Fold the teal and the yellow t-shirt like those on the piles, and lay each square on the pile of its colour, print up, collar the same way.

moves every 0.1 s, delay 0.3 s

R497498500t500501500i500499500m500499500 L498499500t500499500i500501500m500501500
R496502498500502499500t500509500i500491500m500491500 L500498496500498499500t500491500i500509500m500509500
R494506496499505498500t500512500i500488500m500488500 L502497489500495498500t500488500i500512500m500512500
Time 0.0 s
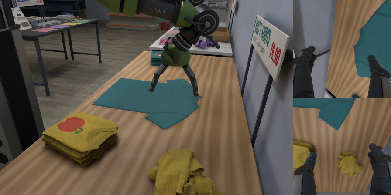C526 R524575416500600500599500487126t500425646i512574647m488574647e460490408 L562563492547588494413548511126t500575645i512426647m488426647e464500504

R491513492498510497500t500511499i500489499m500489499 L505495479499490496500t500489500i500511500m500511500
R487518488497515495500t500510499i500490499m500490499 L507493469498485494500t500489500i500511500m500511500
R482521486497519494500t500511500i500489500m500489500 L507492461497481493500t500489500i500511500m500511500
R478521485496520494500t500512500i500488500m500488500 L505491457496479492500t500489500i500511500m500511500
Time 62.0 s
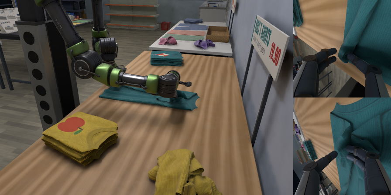C526 R536612496520571568481571432031t500475645i512523646m488524646e439570467 L459615536518576563479565427037t500528645i512473646m488473646e426578593

R499498500t500501500 Li500501500
R499497500 L499499500
R499496500 L499498500
R499496500 L499497500
R499495500 L499496501
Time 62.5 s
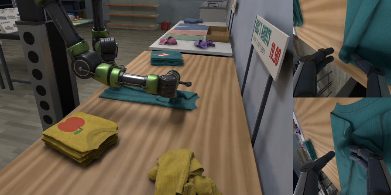C526 R536612496520571568481571432035t500474645i512526646m488525646e439570467 L459615536518576563479565427041t500529645i512472647m488472646e426578593

R499494499 L500496501
R499492499 L500495501497500500500
R499491499 L500494501494500501500
R498489499496500501500 L501492500490500503500
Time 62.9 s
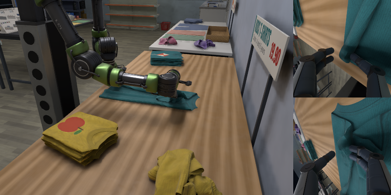C526 R536611496520571568481571432034t500474645i512526646m488525646e438570467 L459614536518576563479565427040t500529645i512472647m488472646e426578593

R498486499490500503500 L503491500486500504500
R498482499485500505500 L507489500482500505500
R499479499481500506500 L508487501480500506500
R499477498479500506500 L510486500478500506500
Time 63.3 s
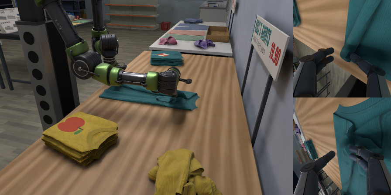C526 R535608496519574565480568429034t500474645i512526646m488525646e438571467 L460612535516582556477558422040t500529645i512472647m488472646e424578596

R499476498478500506500 L509485500477500507500
R499477497479500506500 L510486500478500506500
R499478497480500506500 L509486500479500506500
R499481498483500505500 L507489500482500505500
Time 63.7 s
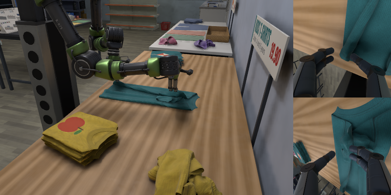C526 R535601495513587547476549416034t500474645i512526646m488525646e439570469 L462608535510593535474536410040t500529645i512472647m488472646e418576601

R499485499487500504500 L505491499486500504500
R499490500492500502500 L503494500491500502500
hold
L500499500
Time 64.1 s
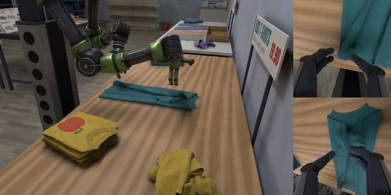C526 R535595493508596528474529408034t500474645i512526646m488525646e443569472 L465604534503599514473514405040t500529645i512472647m488472646e411575602

hold
hold
L502501501498500501500
L506502503494500502500
L511504505489500503500
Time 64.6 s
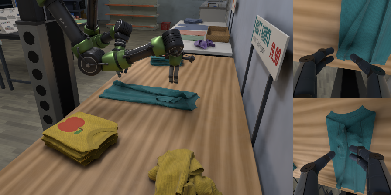C526 R535594493507597525474526407034t500474645i512526646m488525646e444568472 L466604534503600510473510404040t500529645i512472647m488472646e410575602

L514505507486500504500
L515507507483500505500
L515508506482500505500
L515511503482499505500
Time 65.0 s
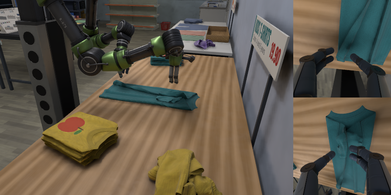C526 R535594493507597525474526407034t500474645i512526646m488525646e444568472 L469605535500600500472500404040t500529645i512472647m488472646e406574600

L514513500483500504500
L510516495485500504500
L506518491487500503500
L502517490491500502500
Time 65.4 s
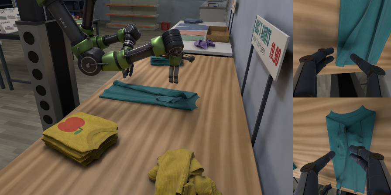C526 R535594493507597525474526407034t500474645i512526646m488525646e444568472 L474608536494598480473479406040t500529645i512472647m488472646e402574593

L500514491494500501500
L497509492497500501500
L495505493
L491502492
